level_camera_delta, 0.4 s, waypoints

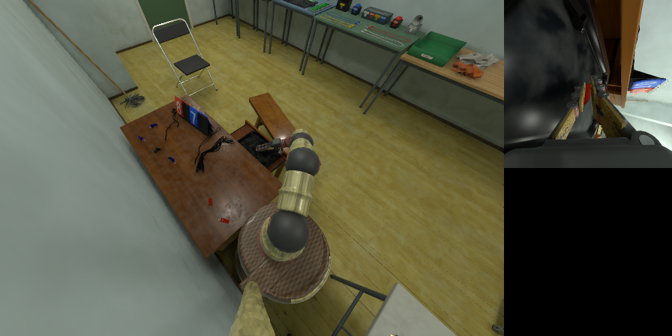R 56 1041 772, -90 44 5, -44 -90 3, 12. Base. Camera 1070, 0 86 50, 100 0 0

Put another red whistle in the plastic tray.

R499500501500500500501 B500500500
